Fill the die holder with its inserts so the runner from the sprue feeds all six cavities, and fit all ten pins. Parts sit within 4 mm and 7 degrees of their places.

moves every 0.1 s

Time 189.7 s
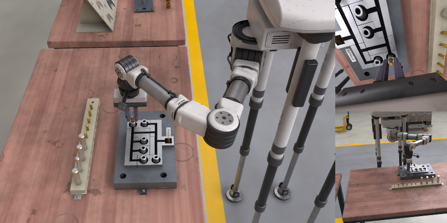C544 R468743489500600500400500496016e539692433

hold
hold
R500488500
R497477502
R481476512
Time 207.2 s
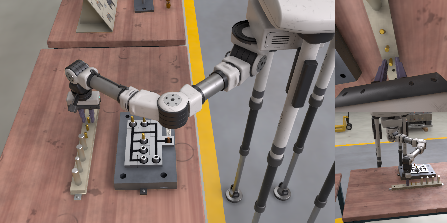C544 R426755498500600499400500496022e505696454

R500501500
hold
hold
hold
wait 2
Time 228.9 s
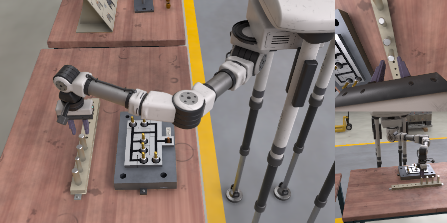C544 R427736466500600499400500495033e515686446

hold
R500500499
R500502499
R500509500
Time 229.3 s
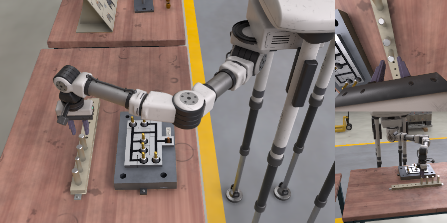C544 R427737466500600499400500495033e515687446

R500518500
R500524500
R500526499
R500521500
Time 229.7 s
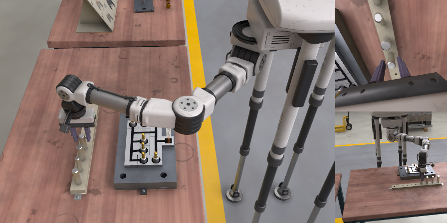C544 R427745466500600499400500495033e516692445

R499514500500500500467
R500507500
R500503500
hold
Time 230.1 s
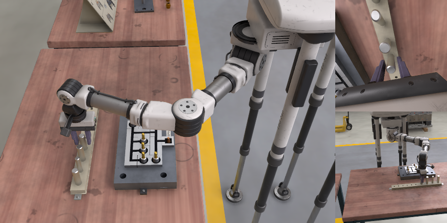C544 R427749466500600499400500495030e516694445

R500500500
hold
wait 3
R500486500
R503472502
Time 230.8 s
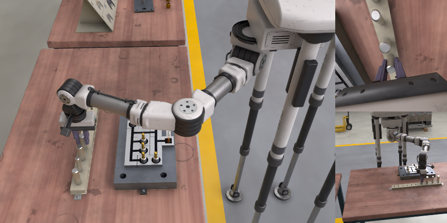C544 R427748466500600499400500495020e516693445

R519459510
R538458520e523479485
R552462528e532480481
R559471532e533486482
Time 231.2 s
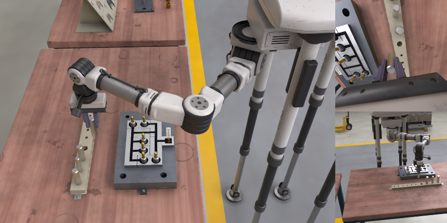C544 R440732473499600499400499495020e524686440

R562479533e534490483
R563483534e535479486
R564488535e534477489
R565494535e530486491
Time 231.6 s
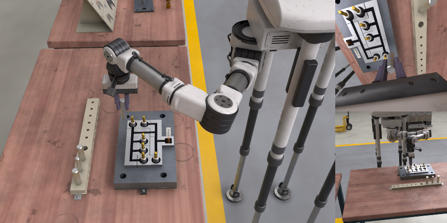C544 R465725487499600499400499495020e538679434

R565503535e526497492
R562511534e522501493
R552521528e516505495
R538528521
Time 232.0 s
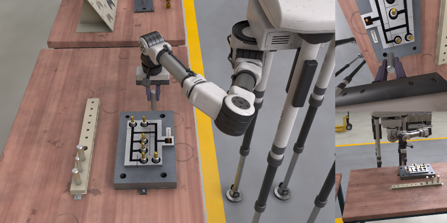C544 R489728501499600500400499495020e547678432

R521529512
R508524505
R501513501
R500504500
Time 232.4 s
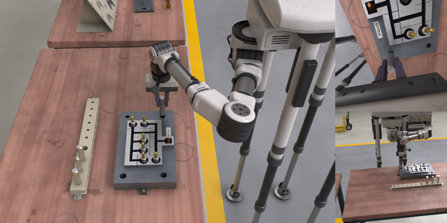C544 R494738504500600500400500495020e548683431

hold
hold
R500502500
R500505500
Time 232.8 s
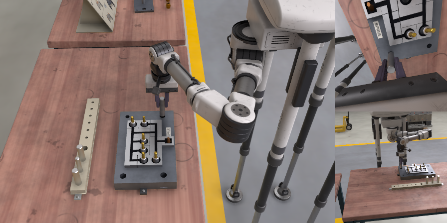C544 R494739504499600500400499495020e548684431

R500506500
R500506500
R500508500
R500511500
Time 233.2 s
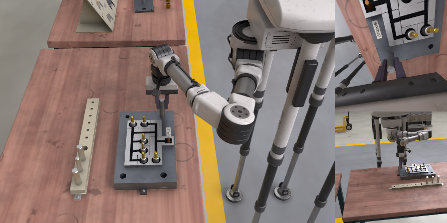C544 R494741504499600500400499495020e548685431

R500515500
R500518500
R500522500
R500525500
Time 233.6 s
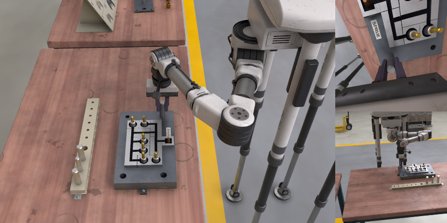C544 R494745504499600500400499495020e548687430

R500525500
R500524500
R500520500
hold
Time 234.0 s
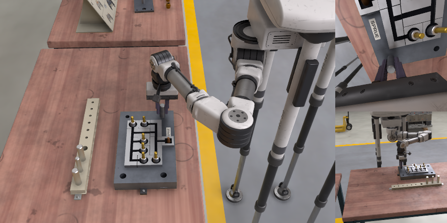C544 R494747504499600500400499495020e548689430

hold
R500508500
R500501500
R500499500
hold
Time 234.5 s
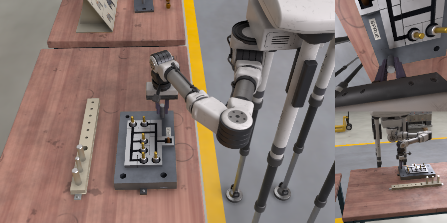C544 R494747504499600500400499495020e548689430

hold
R500500500500500500510
R500500500500500500508
hold
hold
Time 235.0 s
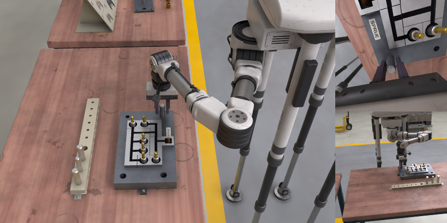C544 R494747504499600500400499495029e548689430

R500501500
hold
hold
R500500500
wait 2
R500478500
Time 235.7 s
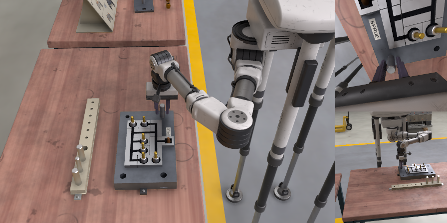C544 R494747504499600500400499495028e548689430

R497458498
R481456486e500479502
R463470473500500499505e497485502
R450484464e491494503
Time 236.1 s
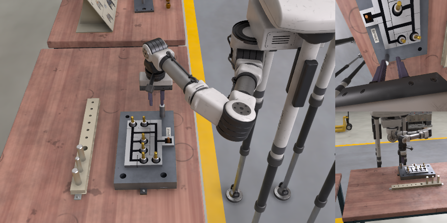C544 R487732498499600500400499495028e548682431

R445494461e485501504
R443499459e482502505
R443501458e480503506
R443502458e477502508
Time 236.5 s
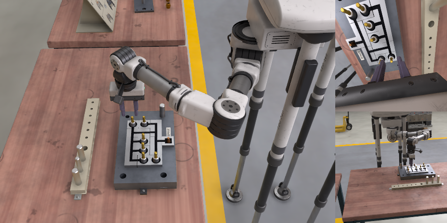C544 R465731482500600500400501495033e540682433

R443502458e472502511
R442501459e468501514
R443502460e468501516
R449505463e469501517
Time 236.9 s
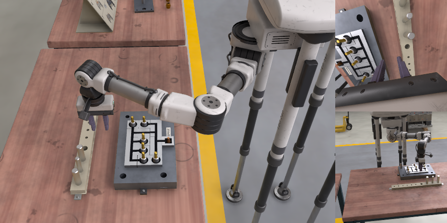C544 R442731465501600500400501495033e528683438

R457509468
R469511478
R481512487
R491509494
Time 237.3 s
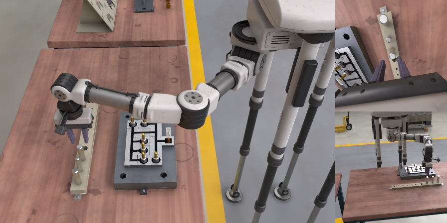C544 R429735455501600499400501495033e518685444

hold
hold
hold
R500509500
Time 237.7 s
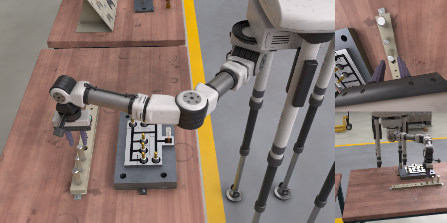C544 R428736454500600499400500495033e517685444

R499519499
R499526500
R500526500
R500520500
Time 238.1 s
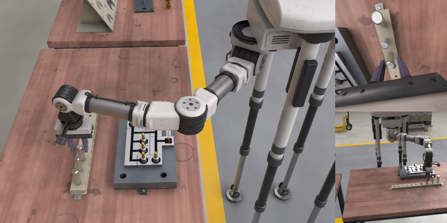C544 R428745454501600499400500495033e517691444

R500514499500500501467
R500507500
R500504500500500500500
hold
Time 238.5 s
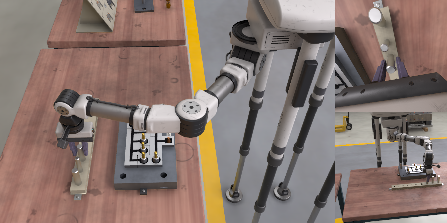C544 R428749454500600499400500495021e518693444

hold
hold
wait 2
R500486500
R503472499
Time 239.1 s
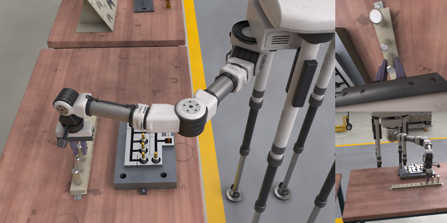C544 R428746454501600499400501495020e518692444

R521462495
R542461489e540482477
R558467483e554485472
R564474482e560487474
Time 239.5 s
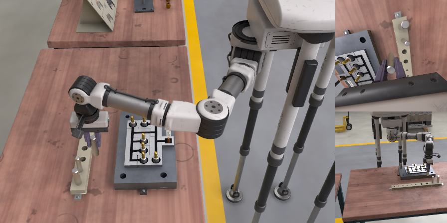C544 R445732449499600499400499495020e531686436

R566481482e561494478
R567483482e562494483
R568486481e566496487
R568489481e571486493
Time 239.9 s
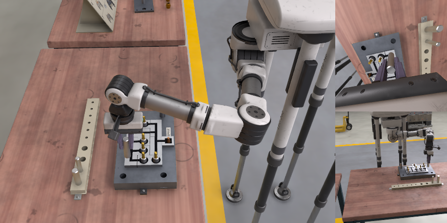C544 R472726442499600499400499495020e558684429

R568496482e570485499
R565505483e568496503
R550518487e552512503
R531529491e532517503
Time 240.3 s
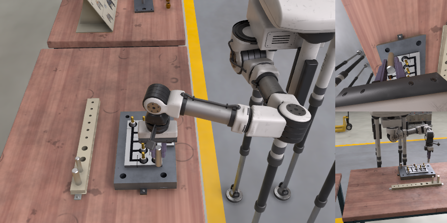C544 R495730436499600499400499495020e584682430

R514531496e516517501
R505525499e506514500
R500512500e501504500
Re500502500
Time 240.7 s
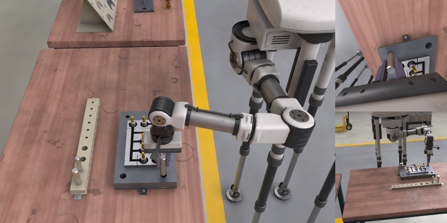C544 R498739436500600500400500496020e588688430

hold
hold
R501502500
R500504500
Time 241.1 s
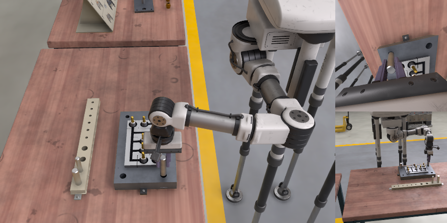C544 R498739435500600500400500495020e588688430

R500506500
R500507500
R500509500
R500511500
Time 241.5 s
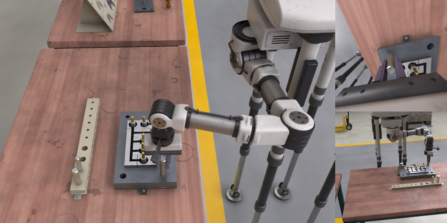C544 R498741435500600499400500495020e588689430

R500516500
R500521500
R499527500
R499532500
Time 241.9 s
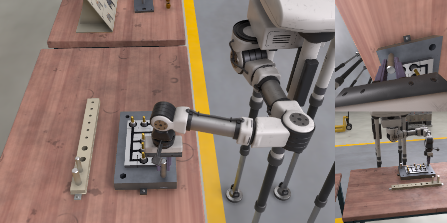C544 R498744435499600499400499495020e588691430

R499528500
R499525500
R499522500
hold
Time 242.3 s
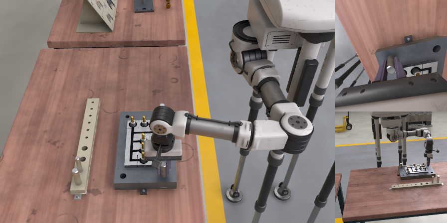C544 R498748435500600499400500495020e588694430

hold
R499517500
R499518500
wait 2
R499509500
R499500500
R499499500
R500498500
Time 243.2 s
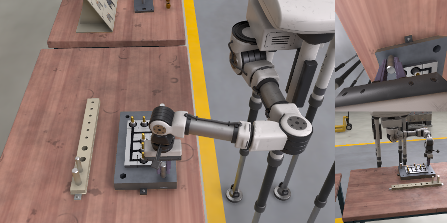C544 R498748435500600499400500495020e588694430

hold
hold
R499500500500500500510
R499500500500500500508
hold
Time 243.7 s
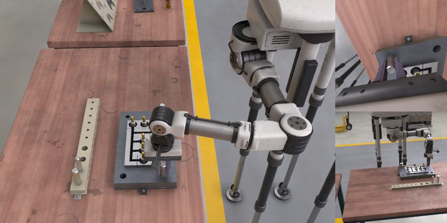C544 R498748435500600499400500495020e588694430

hold
R500501500
hold
hold
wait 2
